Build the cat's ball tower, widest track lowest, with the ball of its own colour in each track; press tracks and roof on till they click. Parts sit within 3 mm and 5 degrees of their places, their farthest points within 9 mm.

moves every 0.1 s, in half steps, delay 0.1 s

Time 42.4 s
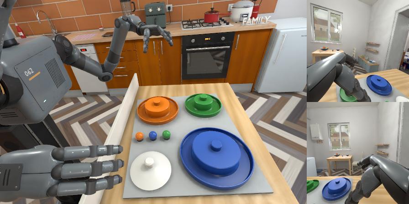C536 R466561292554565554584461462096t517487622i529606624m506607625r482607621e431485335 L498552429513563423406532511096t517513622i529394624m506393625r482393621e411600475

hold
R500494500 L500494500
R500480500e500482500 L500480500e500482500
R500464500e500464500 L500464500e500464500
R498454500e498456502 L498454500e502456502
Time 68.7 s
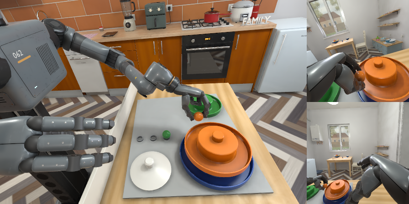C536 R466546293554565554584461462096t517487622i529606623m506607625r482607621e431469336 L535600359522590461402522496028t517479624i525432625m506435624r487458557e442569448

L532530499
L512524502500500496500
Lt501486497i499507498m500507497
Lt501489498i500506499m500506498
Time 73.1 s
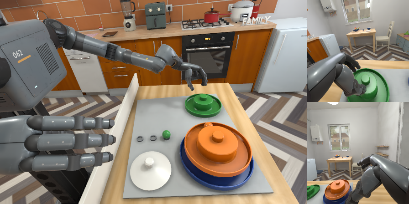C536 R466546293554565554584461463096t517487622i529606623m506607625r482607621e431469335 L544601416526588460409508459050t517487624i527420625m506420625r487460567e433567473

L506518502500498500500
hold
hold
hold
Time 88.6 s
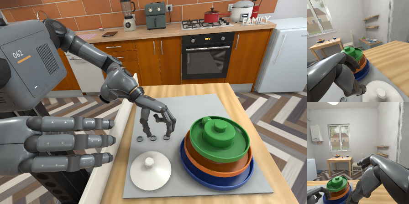C536 R466546292554565554584461462096t517487622i529606623m506607625r482607621e431470335 L492599338506589454402514514051t516487623i527420625m506420625r487460567e434579448

L475540481500506502500
R500500500 L492526488
L498510494498502500500
hold
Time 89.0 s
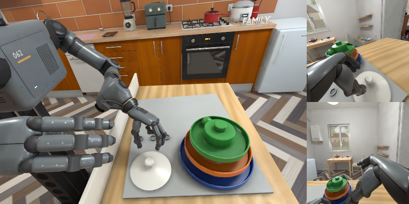C536 R466546292554565554584461462096t517487622i529606623m506607625r482607621e431470335 L485607334502588453403512520051t516487623i527420625m506420625r487460567e431582447

L500500502500500500500
Lt500499500i500501500m500501500
L500506492t500498500
L499518480t501485498i499507499m500507498r500500498
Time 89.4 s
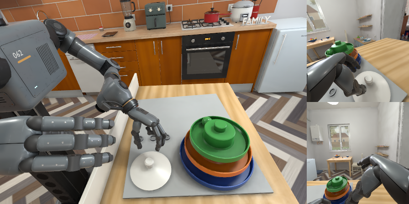C536 R466546293554565554584461462096t517487622i529606623m506607625r482607621e431470335 L485608334501588453403512521050t516487623i527420625m506420625r487460567e431582447

L499528472t500497500i500503500m500503500r500500499
L501534472t501491499i500505499m500505499
L501532476t502479495i499512498m500511498r500500498
L499526482t500498500i500505500m500504500r500500501
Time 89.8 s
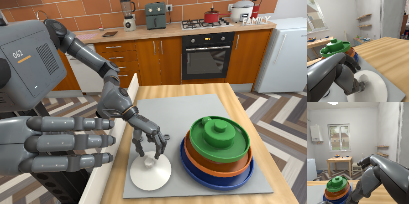C536 R466546292554565554584461462096t517487622i529606623m506607625r482607621e431470336 L485613329501588453403512521038t517479623i526425624m506425624r487460566e430583442

L500520488t499507502i500502501m500503502
L500518492i500502501m500502502
L498518494i500502501
Lt500502500i500502501m500506500
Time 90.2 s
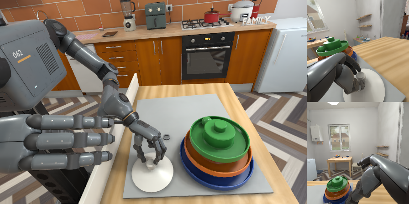C536 R466546293554565554584461463096t517487622i529606623m506607625r482607621e431469336 L485616326502588452403514520031t517479624i525432624m506431625r487460566e430584439

Li500503501m500505500
L496518494m500506500
Li500504501m500500499
Li500504500m500499499
Li500505500
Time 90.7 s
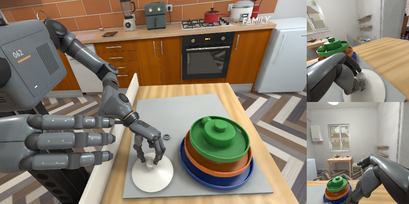C536 R466546293554565554584461463096t517487622i529606623m506607625r482607621e431470336 L486616326503587452403515520029t516480624i525434625m506436625r487460567e429584439

Li499506500
hold
L494522496i499506500
Li499508499
L496510496i499509499
L500482500502500502500e512488504
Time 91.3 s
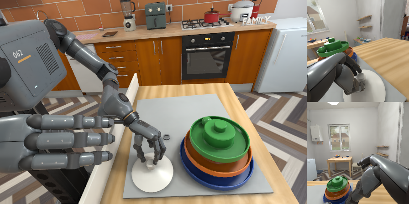C536 R466546293554565554584461463096t517487622i529606623m506607625r482607621e431470335 L486615326503587452403515520029t516480624i525436626m506435624r487460567e429584439

L506448502500498500500i499510499e520482505
L514416504500496500500t501489498i499507498m500504499e526474499
L522402507500494500500t503466490i499515493m500515494r500500498e530468493
L532400509500492500500t500496500i500503500m500503500r500500501e534464489
